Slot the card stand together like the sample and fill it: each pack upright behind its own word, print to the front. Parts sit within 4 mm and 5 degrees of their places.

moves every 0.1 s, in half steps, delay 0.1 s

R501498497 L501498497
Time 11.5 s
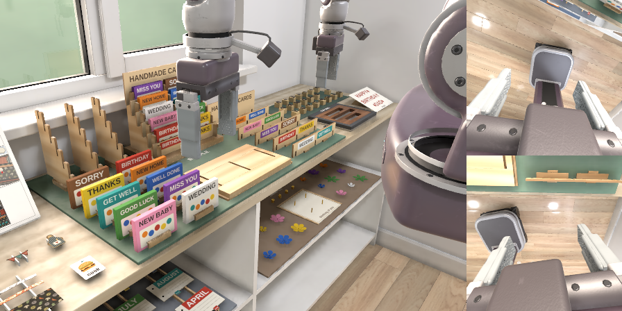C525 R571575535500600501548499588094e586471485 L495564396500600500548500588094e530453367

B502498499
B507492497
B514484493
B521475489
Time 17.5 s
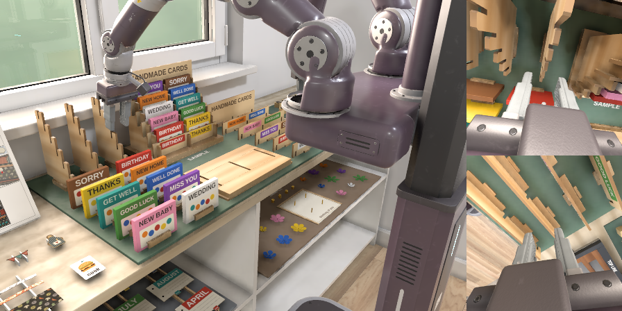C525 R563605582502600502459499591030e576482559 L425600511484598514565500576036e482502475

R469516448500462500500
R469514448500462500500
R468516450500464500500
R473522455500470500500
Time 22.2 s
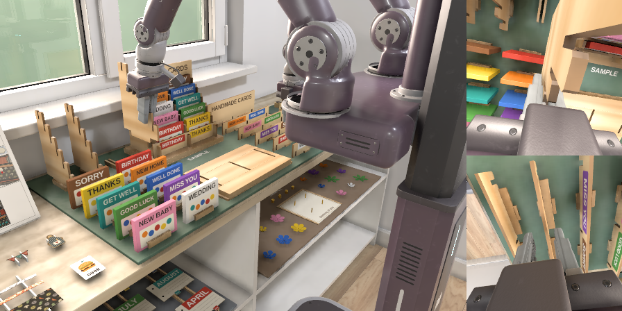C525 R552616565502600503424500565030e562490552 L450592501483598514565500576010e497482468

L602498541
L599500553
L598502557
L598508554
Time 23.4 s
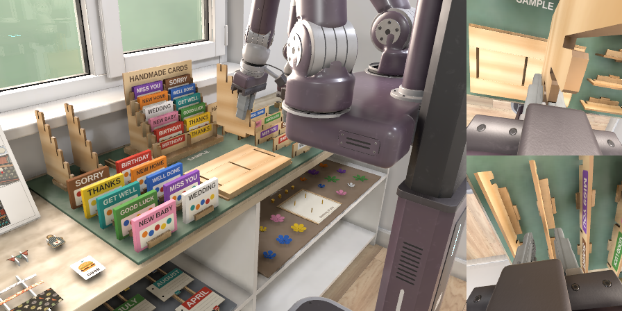C525 R552616565502600503424500565030e562490552 L514598526483598513564500576010e532481484

L587536522
L563546515
L537554508
L517548502
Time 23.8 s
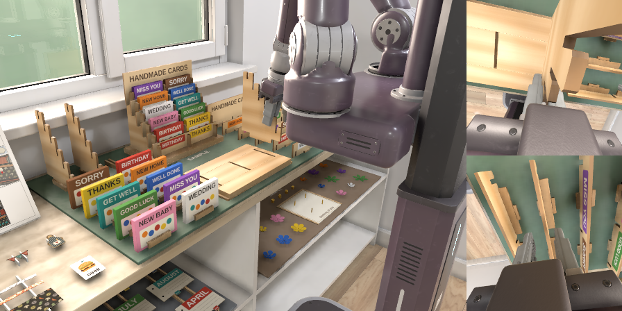C525 R552616565502600503424500565030e562491552 L531605531484598513565500576010e542488489

L506534500
L503516497
hold
hold
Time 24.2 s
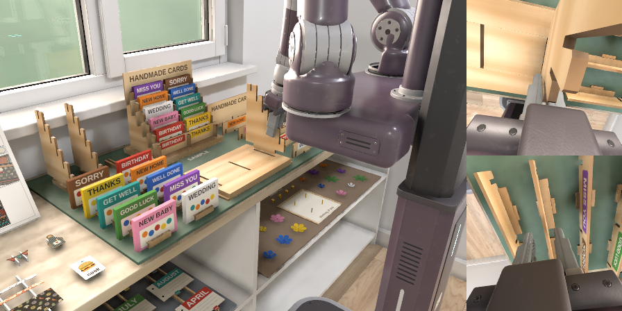C525 R552616565502600503424500565030e562491552 L533613531484598514565500576010e543495492

hold
hold
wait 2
L498500496
hold
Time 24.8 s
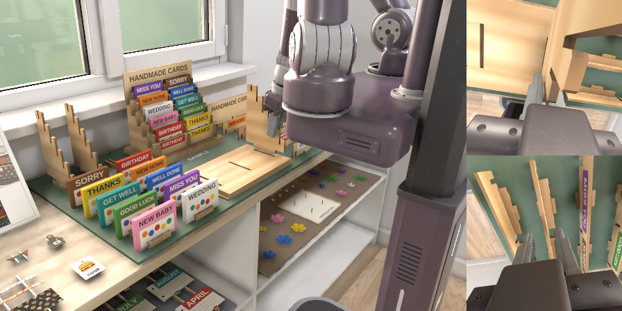C525 R552616565502600503424500565030e562491552 L533613531484598514565500576010e543495492

hold
hold
L501502499
L501510499
L501512499
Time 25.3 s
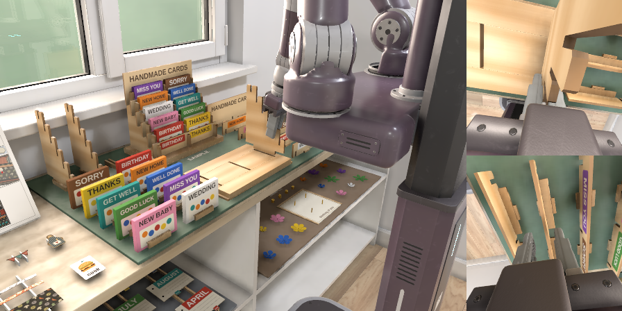C525 R552616565502600503424500565030e562491552 L533614531484598514565500576010e543495492

L501510499
L500506497
hold
hold
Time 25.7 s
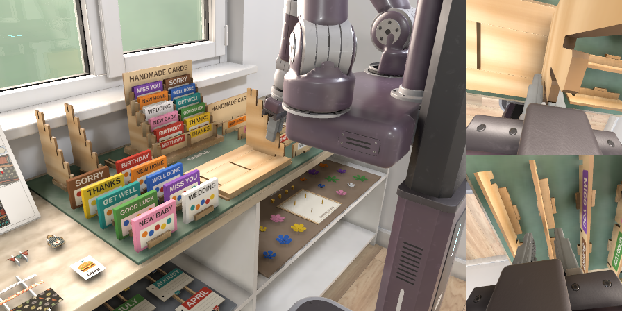C525 R552616565502600503424500565030e562491552 L533616531484598514565500576010e543497492

hold
L501508499
L501516499500500500519
L500512497
hold
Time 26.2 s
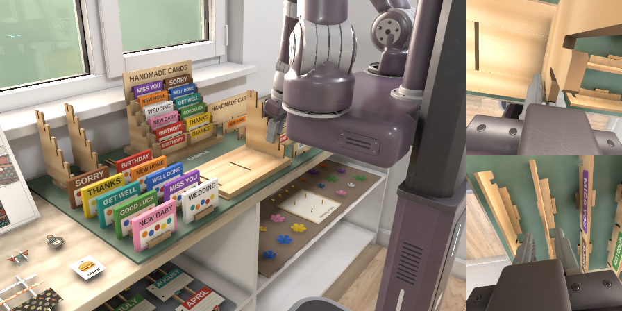C525 R552616565502600503424500565030e562491552 L533618531484598514565500576024e543499493

hold
L501494499
L503472497496500499500
L506446494493500496500
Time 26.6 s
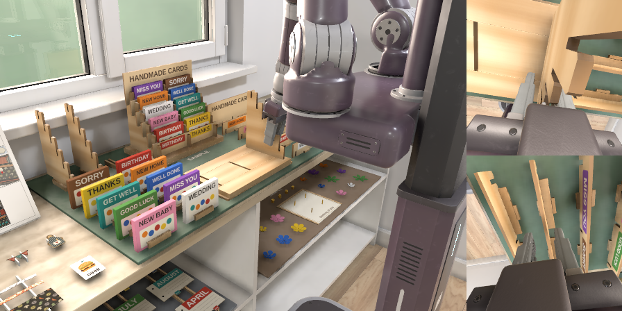C525 R552616565502600503424500565030e562491552 L533618531484598514565500576029e543499493

L507422490489500495500
L508406486486500492507
L505412486486500492500
L495432485489500495500
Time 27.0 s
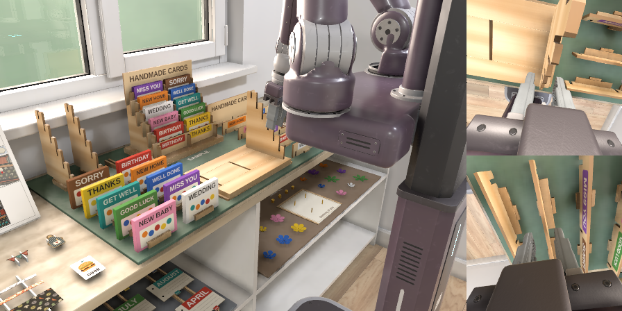C525 R552616565502600503424500565030e562491552 L534603530488599507565503576029e542486491

L464462480
L433486475499498499500
L410498470
L399502464503500503500
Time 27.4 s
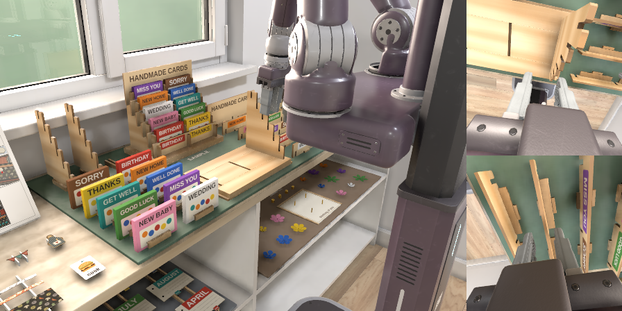C525 R552616565502600503424500565030e562491552 L528594526491600502565504576036e538479486

L394502463
L394502463503500503500
L393502465503500503500
L392502466503500506500
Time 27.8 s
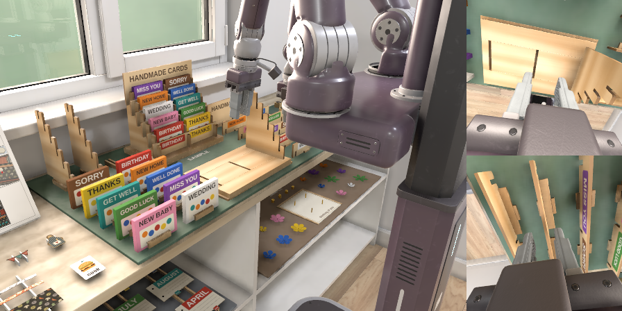C525 R552616565502600503424500565030e562490552 L506595519491599504565503576036e526479482

L392502466503500506500
L393502465503500506500
R501498499 L392502463
L392502463503500503500
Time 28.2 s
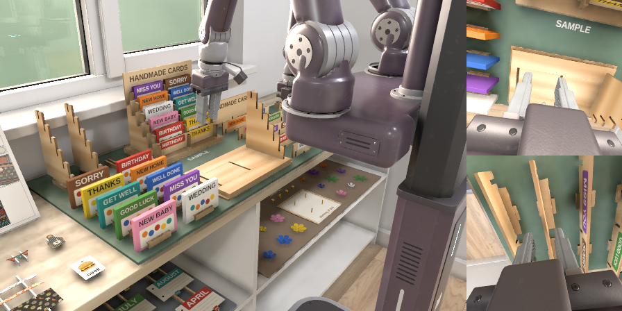C525 R552616565502600503424500565030e562490552 L483596513489599507565502576036e513481478

L392502466504500504500
L392504466
L392502466502498504500
L393502465504498504500
